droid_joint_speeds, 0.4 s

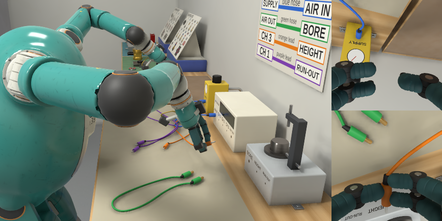R joints 85 76 -69 131 65 -75 5, 465 -204 100, 47 4 -88, 23 96 17, 4, tips 0 -11 129, 12 9 130, -12 10 130. L joints 62 105 -48 138 51 -68 -7, 467 384 174, 70 23 -67, -28 96 4, 23, tips 0 21 130, 12 -19 131, -12 -19 131. Torso joints 463. Base. Camera 236 -1039 512, 13 93 -34, 99 -13 2

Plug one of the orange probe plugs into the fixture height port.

[0.13, -0.27, -0.12, -1.16, 0.96, -0.25, -1.67, 1.00, 0.000, 0.000, 0.000, 0.000, 0.000, 0.000, 0.000, 0.000, 0.000, 0.00, 0.00, 0.00, 0.00, 0.00, 0.00, 0.00, 0.82, 0.000, 0.000, 0.000, 0.000, 0.000, 0.000, 0.000, 0.000, 0.000, 0.000, 0.000, 0.000, 0.000]
